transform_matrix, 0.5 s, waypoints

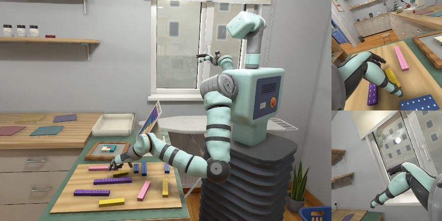R 515 -227 499, 74 64 -19, 66 -65 38, 81, tips 13 -10 103, 18 89 104, 3 90 105. L 282 524 45, 46 -18 -87, -36 -93 0, 58, tips 13 9 104, 13 -87 104, 5 -36 62. Base. Camera -496 944 551, 72 -64 -27, -66 -75 2
right matrix: -0.119 0.659 0.743 0.515 0.411 -0.648 0.641 -0.227 0.904 0.381 -0.194 0.499; gripper: 0.081; thumb: 0.013 -0.010 0.103; index: 0.018 0.089 0.104; middle: 0.003 0.090 0.105
left matrix: 0.814 -0.356 0.459 0.282 -0.310 -0.934 -0.175 0.524 0.492 0.000 -0.871 0.045; gripper: 0.058; thumb: 0.013 0.009 0.104; index: 0.013 -0.087 0.104; middle: 0.005 -0.036 0.062
base: 0.000 0.000 0.000

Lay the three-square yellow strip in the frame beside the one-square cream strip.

right matrix: -0.121 0.657 0.744 0.514 0.410 -0.649 0.640 -0.228 0.904 0.382 -0.191 0.499
left matrix: 0.814 -0.356 0.460 0.281 -0.310 -0.934 -0.175 0.522 0.492 0.000 -0.871 0.026; gripper: 0.046; thumb: 0.013 0.001 0.104; index: 0.013 -0.077 0.105
